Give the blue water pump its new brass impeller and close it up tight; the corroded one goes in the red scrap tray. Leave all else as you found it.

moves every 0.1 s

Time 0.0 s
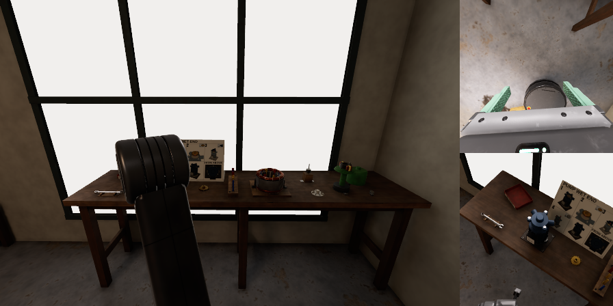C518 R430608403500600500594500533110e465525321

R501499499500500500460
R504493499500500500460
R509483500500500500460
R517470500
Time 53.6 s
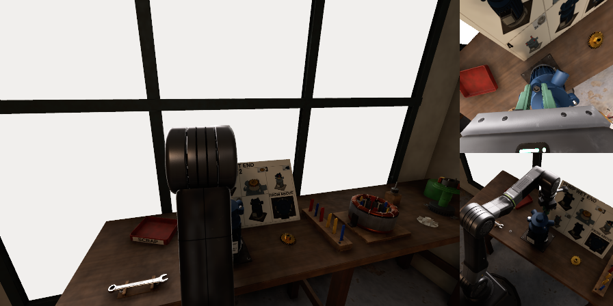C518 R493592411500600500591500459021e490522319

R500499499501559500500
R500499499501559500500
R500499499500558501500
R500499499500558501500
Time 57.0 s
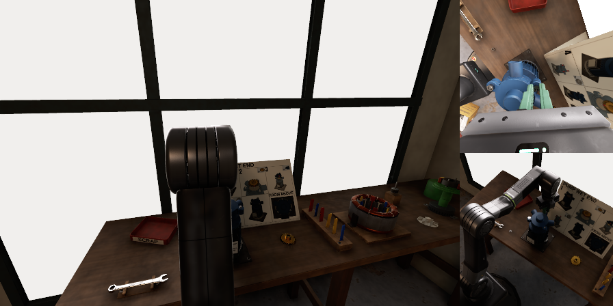C518 R494592411500600500510500600012e490522319

R500499499500442500500
R500499499501442500500
R500499499500442500500
R500499499500442500500
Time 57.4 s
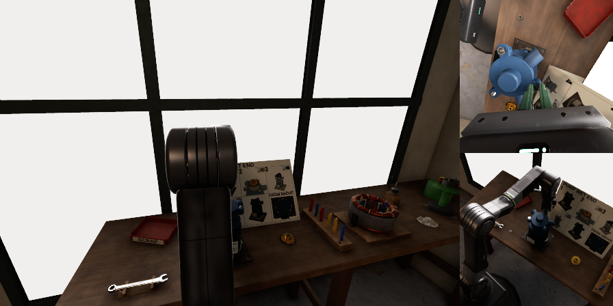C518 R494592411500600500430500572012e490522319

R500499499500445500510
R500499499500466500509
R500499499500488500500
hold
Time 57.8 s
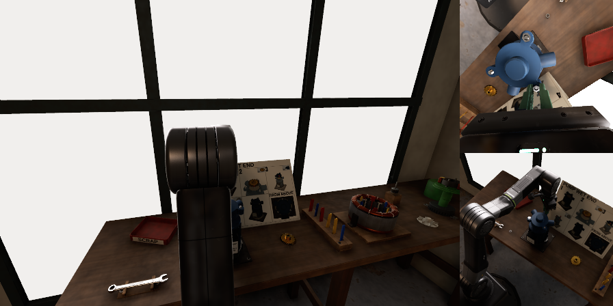C518 R494592411500600500407500537020e490522319

hold
hold
R500500499501504500500
R500500499501524500500
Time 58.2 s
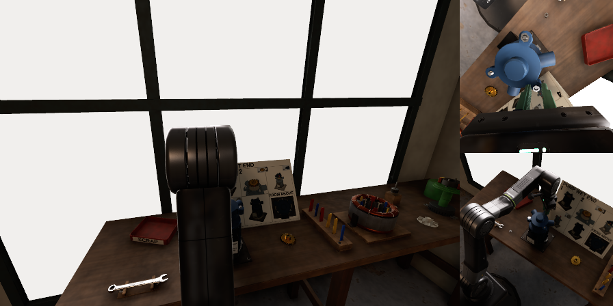C518 R494592411500600500410500544021e490522319

R500499499500546500500
R500499499500556500500
R500499499500558500500
R500499499500558500500
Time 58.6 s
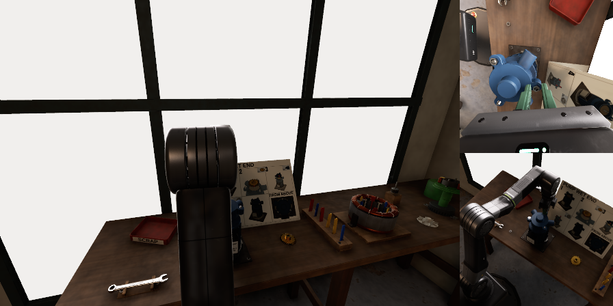C518 R494592411500600500471500596021e490522319

R500499499500558500500
R500500499500558500500
R500500499500558500500
R500499499500558500500
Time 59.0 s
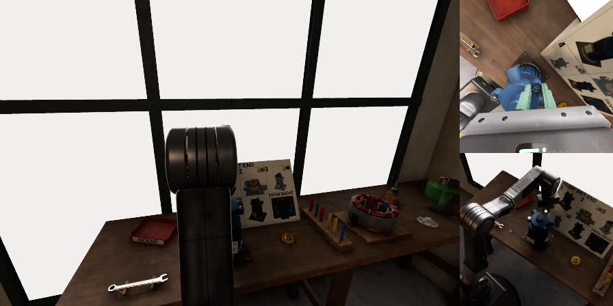C518 R494592411500600500555500584021e490522319

R500499499501558500500
R500499499501559500500
R500499499500559500500
R500499499500558501500
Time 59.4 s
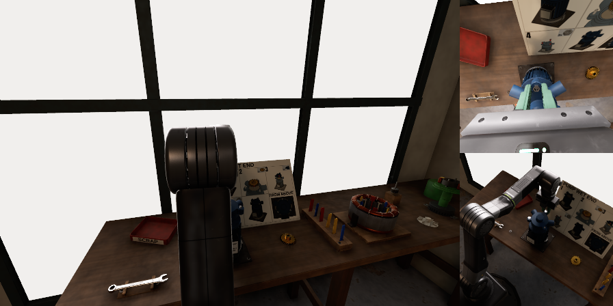C518 R494592411500600500599500511021e490522319

R500500499500558501500
R500500499500558500500
R500499499500558500500
R500499499500558500500
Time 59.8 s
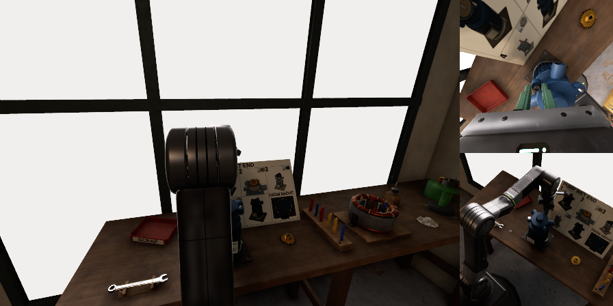C518 R494592411500600500573500431021e490522319

R501499499500558500500
R500500499501558500500
R500499499501558500500
R500499499500558500500
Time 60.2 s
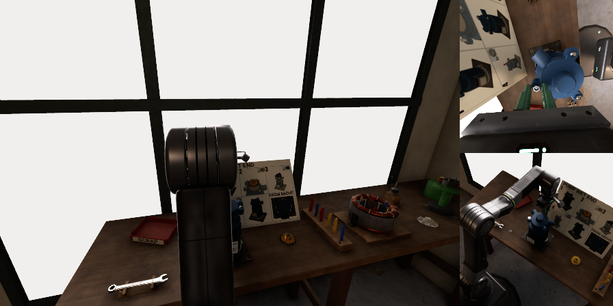C518 R494592411500600500494500400021e490522319

R500499499500558500500
R500500499500558500500
R500499499501554500479
R500499499501534500500
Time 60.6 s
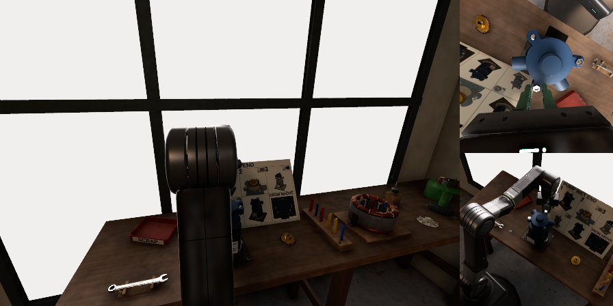C518 R494592411500600500424500435021e490522319

R500499499500513500500
hold
hold
hold
R500500499500475500500
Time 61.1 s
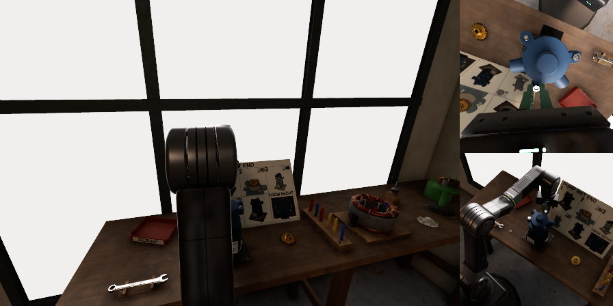C518 R494592411500600500421500439012e490522319

R500500499500451500500
R500499499500442500500
R500499499500442500500
R500499499500442500500
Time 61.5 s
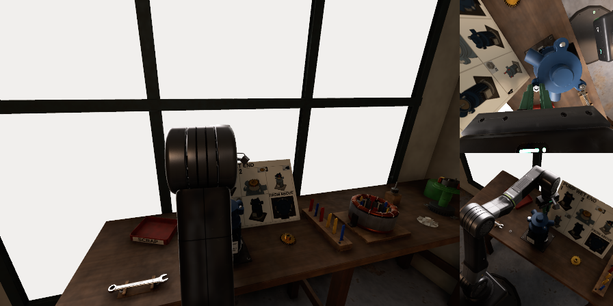C518 R494592411500600500488500401012e490522319

R500499499500442500500
R500499499500442500500
R500499499500442500500
R500499500500442500500
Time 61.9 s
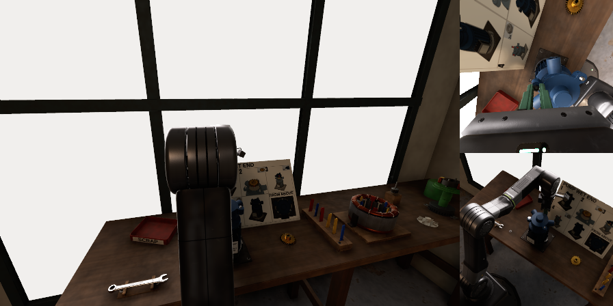C518 R494592411500600500568500427012e490522319

R500499500500442500500
R500499500500442500500
R500499500500442500500
R500499500500442500500
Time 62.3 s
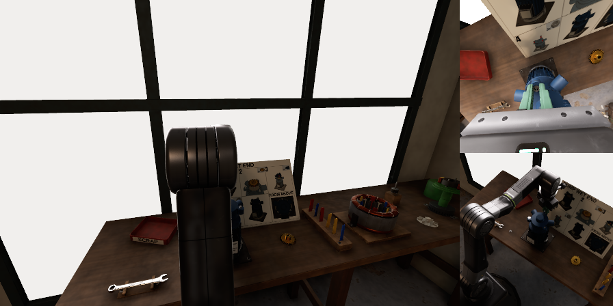C518 R494592411500600500600500505012e490522319

R500499500500442500500
R500499500500442500500
R500499500501442500500
R500499500501441500500
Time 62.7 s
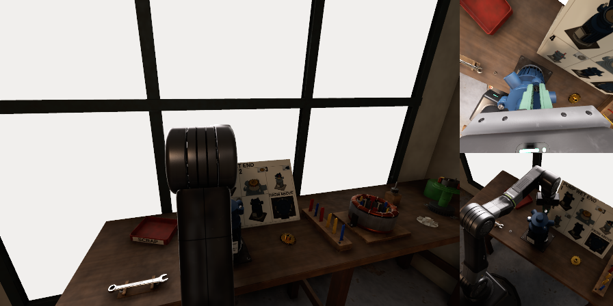C518 R494592411500600500560500580012e490522319

R500499500500441500500
R500499500500442500500
R500499499501442500500
R500499499501442500500
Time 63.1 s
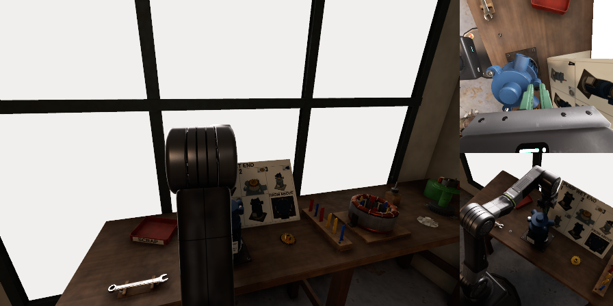C518 R494592411500600500488500599012e490522319

R500499499500442500500
R500499499500442500500
R500499499500446500510
R500499499500466500509
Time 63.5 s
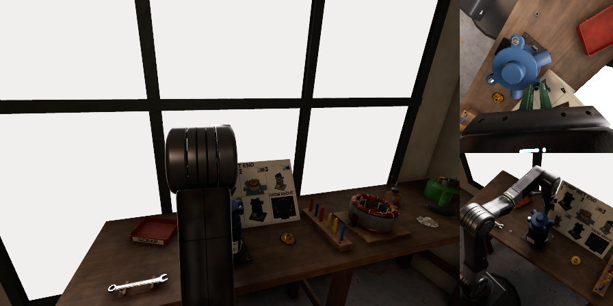C518 R494592411500600500417500555012e490522319

R500499499500488500500
hold
R500500499500504500500
R500500499500524500500
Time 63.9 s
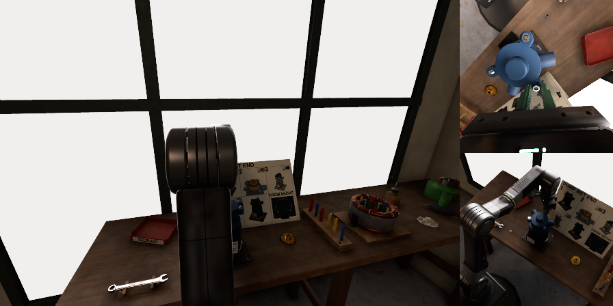C518 R494592411500600500408500539021e490522319

R500500499500546500500
R500499499500556500500
R500499499501558500500
R500499499501558500500
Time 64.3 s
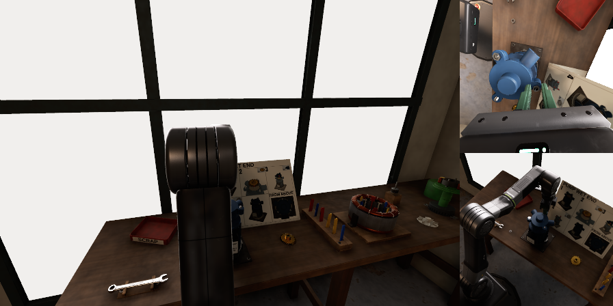C518 R494592411500600500451500587021e490522319

R500499499500558500500
R500499499500558500500
R500500499500559500500
R500499499500559500500
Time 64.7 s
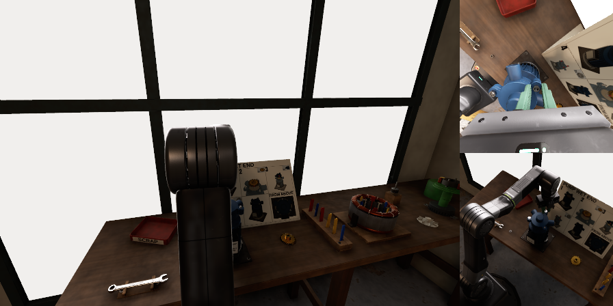C518 R494592411500600500546500589021e490522319

R500499499500558500500
R500499499500558500500
R500500499500558500500
R500500499501558500500
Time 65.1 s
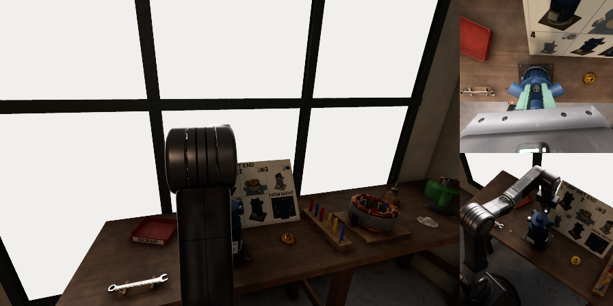C518 R494592411501600500597500522021e490522319

R500500499501558500500
R500499499500558501500
R500499499500558501500
R501499499500558500500
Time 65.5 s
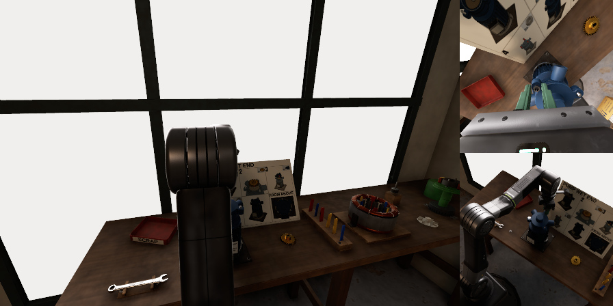C518 R494592411500600500580500440021e490522319

R500499499500558500500
R500499499501558500500
R500499499501558500500
R500499499500558500500
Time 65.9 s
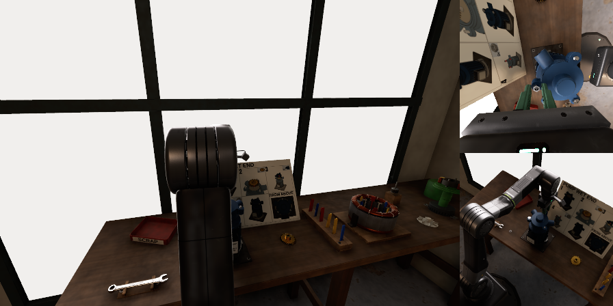C518 R494591411500600500505500400021e490522319

R500500499500558500500
R500500499500558500500
R500499499501554500479
R500499499501534500500
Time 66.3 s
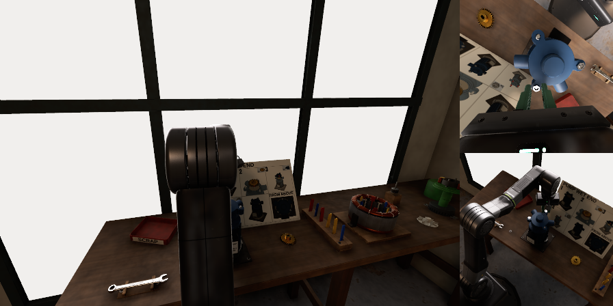C518 R494592411500600500429500430021e490522319

R500499499500513500500
hold
hold
hold
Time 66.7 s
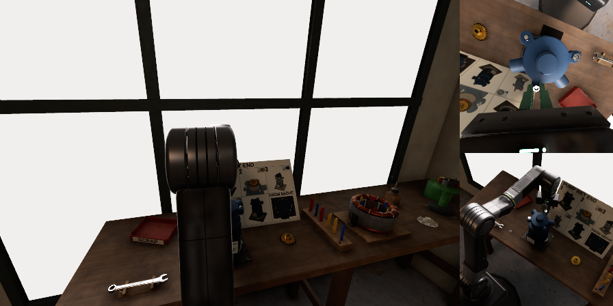C518 R494592411500600500421500439012e490522319

hold
hold
R500499499500475500500
R500499499500450500500
R500499499500442500500
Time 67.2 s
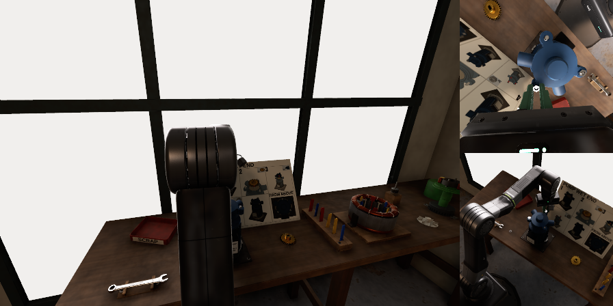C518 R494592411500600500458500409012e490522319

R500499499500441500500
R500499499500441500500
R500499499500441500500
R500499499500441500500
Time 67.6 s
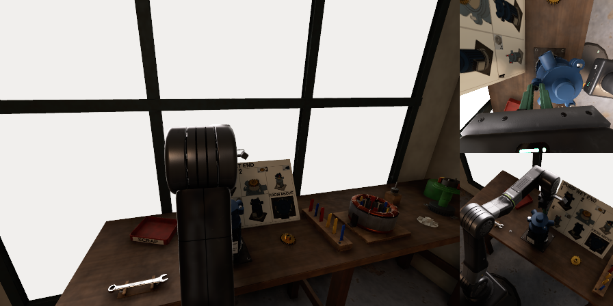C518 R493591411500600500543500410012e490522319

R500499500500441500500
R500499500500441500500
R500499500500441500500
R500499500500441500500
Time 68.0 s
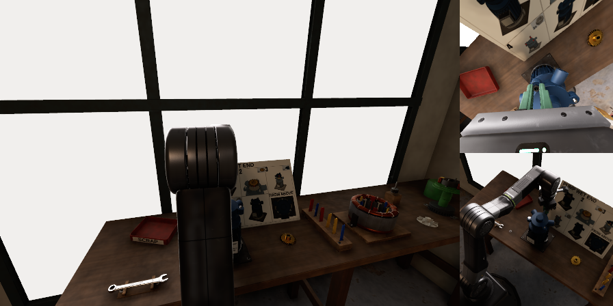C518 R494591411500600500597500476012e490522319

R500499500500441500500
R500499500500440500500
R500499500500440500500
R500499500500441500500
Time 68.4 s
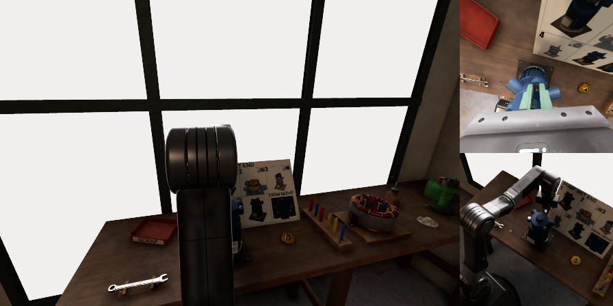C518 R494591411500600500579500561012e490522319

R500499500500441500500
R500499500501441500500
R500499500501441500500
R500499500500441500500
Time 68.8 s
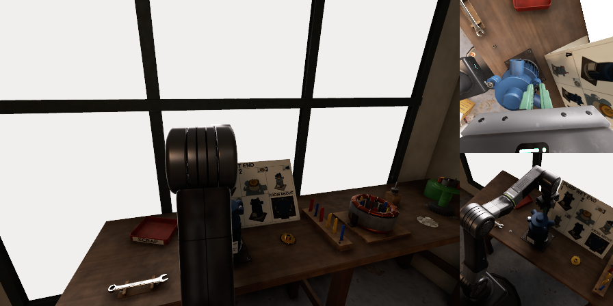C518 R494591411500600500503500600012e490522319

R500499499500441500500
R500499499501441500500
R500499499500441500500
R500499499500441500500
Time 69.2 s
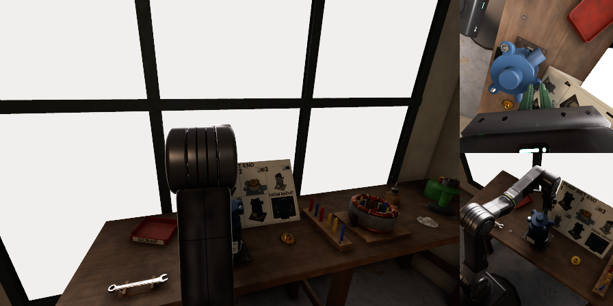C518 R494591411500600500425500566012e490522319

R500499499500445500500
R500499499500465500500
hold
hold
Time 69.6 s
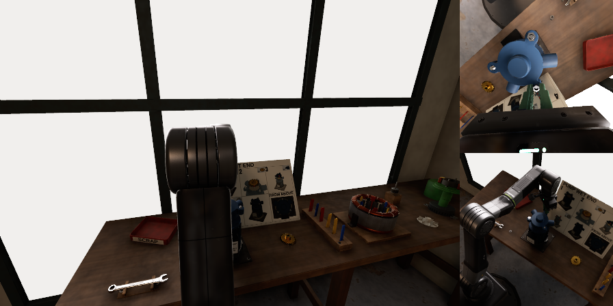C518 R494591411500600500404500529012e490522319

R500500499501500500500
hold
R500499499500500500500
hold
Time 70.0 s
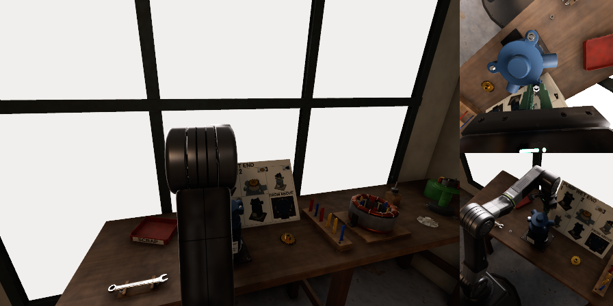C518 R494591411500600500404500529012e490522319

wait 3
R500499498
hold
hold
R500492499500501500500
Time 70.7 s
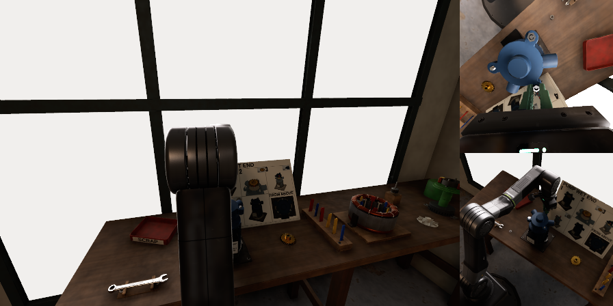C518 R494591411500600500404500529012e490522319

R499484499500504500500
R495473498500512500500
R488468498500521500500
R471475499500531500500
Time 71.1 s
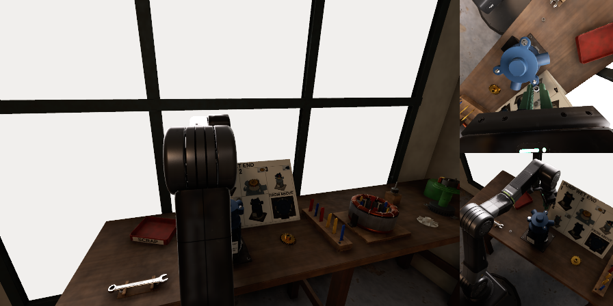C518 R491581410500600500411500546012e489521318

R455488499500540500500
R450505499500544500500
R455519499500545501500
R463530499500545501500
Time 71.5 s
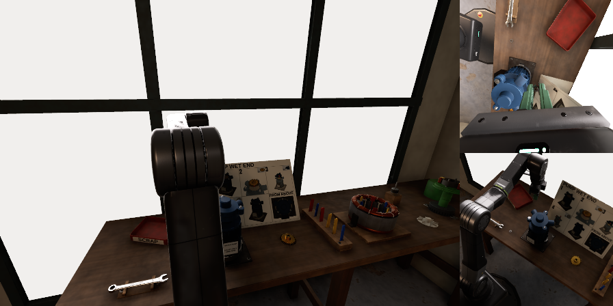C518 R472582411501600500455500589012e484522319

R470535499500545500500
R477539499501545500500
R482541499501546501500
R486543499500546501500
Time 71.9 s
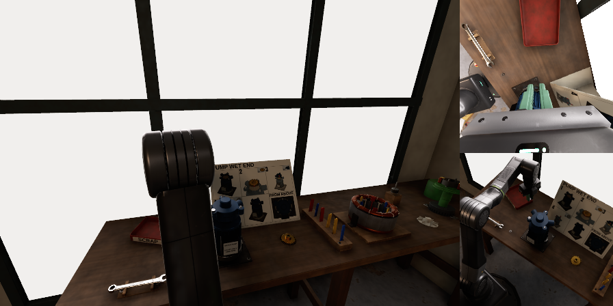C518 R462597411501600500513500599012e480524321

R489545499500545500500
R491547499501545500500
R493549499501545500500
R495552499500544501500
